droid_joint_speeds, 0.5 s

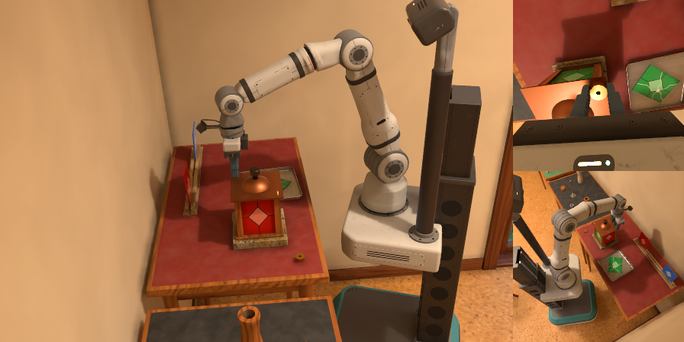R joints -32 13 97 0 69 -165, 476 256 191, 1 0 -100, 28 -96 0, 26. Torso joints 417. Base. Camera -48 1533 997, 29 -81 -51, -95 -30 -6

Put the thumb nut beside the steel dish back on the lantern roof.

[0.01, 0.00, 0.01, 0.01, -0.02, 0.41, 0.82, 0.000, 0.000, 0.000, 0.000]
